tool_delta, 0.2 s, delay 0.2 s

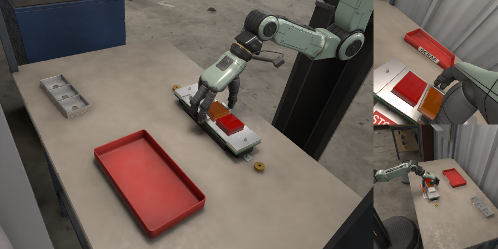R 139 539 696, 0 100 0, -82 0 -57, 103, tips 19 -5 149, 31 117 150, 8 118 150, -13 49 80. Base. Camera 597, 7 65 75, 99 -10 0

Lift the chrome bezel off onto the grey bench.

R500500500500500500471t500505500i500484500m500484500r500500500 B500500500
